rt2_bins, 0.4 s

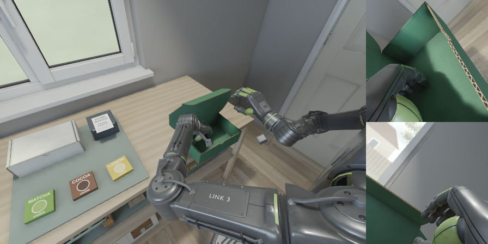R 447 -62 1019, 88 -5 -47, 47 -3 88, 32, tips 15 24 124, 21 70 125, 4 70 125, -13 70 122, -27 72 109. L 509 47 797, 16 -1 -99, -6 100 -1, 81, tips 13 1 124, 21 -95 125, 4 -94 125, -13 -95 121, -27 -95 107. Base. Camera 133 454 1425, 58 -45 -68, -60 -80 2

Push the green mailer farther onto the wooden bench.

0 128 133 117 130 156 128 171 128 128 128 128 128 128 128 128 128 128 128 128 128 128 128 125 128 148 127 133 154 37 128 130 128 128 126 128 127 126 128 128 126 128 128 126 128 128 128 128
